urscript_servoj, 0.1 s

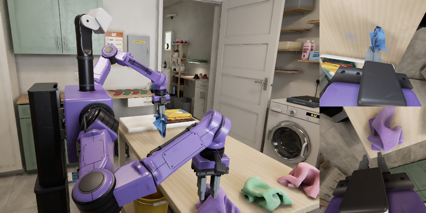R joints 136 110 61 119 -40 -142 -12, 344 -487 952, 0 0 -100, 99 -17 -1, 28. L joints 152 30 35 113 -29 -71 -25, 463 163 999, 9 -1 -100, -99 6 -9, 4. Torso joints 698. Base. Camera -8 -959 1357, 37 90 -24, 93 -37 2
servoj([2.3782, 1.9124, 1.0562, 2.0833, -0.6898, -2.4826, -0.2043]) # right
rq_move(178) # right
servoj([2.6498, 0.5203, 0.6105, 1.9799, -0.4987, -1.2455, -0.4440]) # left
rq_move(243) # left
set_torso([0.698])
set_base([0.000, 0.000, 0.0000])

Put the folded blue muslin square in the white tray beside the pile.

servoj([2.3805, 1.9281, 1.0372, 2.0869, -0.7254, -2.4593, -0.1918]) # right
servoj([2.7225, 0.6565, 0.5124, 2.0028, -0.5499, -1.3052, -0.4941]) # left
rq_move(251) # left
set_base([0.000, 0.000, 0.0004])
